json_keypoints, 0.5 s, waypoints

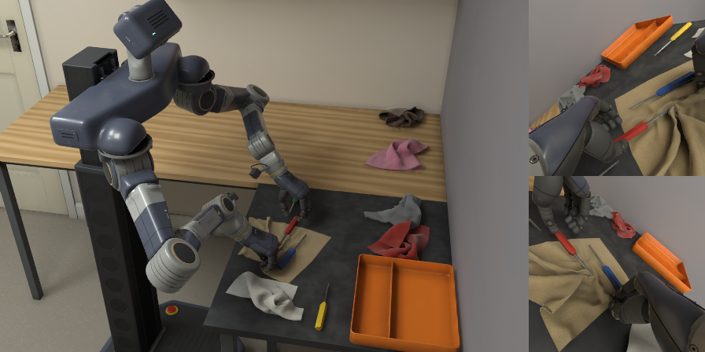R 377 -56 16, 1 9 -100, 96 27 3, 0, tips 22 49 122, 22 62 128, 5 38 120, -12 47 121, -28 49 109. L 409 142 45, 3 -8 -100, -99 14 -4, 28, tips 14 -25 124, 21 -68 126, 4 -68 125, -13 -68 121, -27 -70 109. Base. Camera 761 -1295 1129, -25 81 -54, 96 29 -1
{"right": {"points": [376.5, -66.5, 135.7, 367.5, -58.2, 15.9, 386.8, -52.9, 16.5], "thumb": [21.5, 49.2, 122.3], "index": [22.0, 61.7, 128.4], "middle": [5.0, 37.9, 119.6], "ring": [-12.0, 47.3, 121.2], "little": [-27.8, 49.4, 108.7]}, "left": {"points": [405.5, 150.8, 165.0, 385.4, 145.2, 44.4, 432.6, 138.4, 46.3], "thumb": [14.4, -25.0, 123.9], "index": [21.4, -68.0, 125.7], "middle": [4.4, -67.5, 125.2], "ring": [-12.6, -67.7, 121.4], "little": [-27.5, -69.7, 109.4]}, "base": [0.0, 0.0, 0.000]}

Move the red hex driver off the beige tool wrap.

{"right": {"points": [376.3, -66.1, 134.6, 367.5, -58.0, 14.8, 386.8, -52.7, 15.4], "thumb": [21.2, 81.9, 101.0], "index": [18.2, 24.5, 112.0], "middle": [4.8, 38.0, 119.6]}, "left": {"points": [401.1, 116.7, 157.9, 381.0, 111.2, 37.4, 427.7, 104.8, 39.2], "thumb": [14.5, -25.2, 123.9], "index": [21.3, -67.8, 125.6], "middle": [3.8, -66.8, 125.4], "ring": [-12.3, -67.2, 121.4], "little": [-27.2, -70.0, 109.4]}}
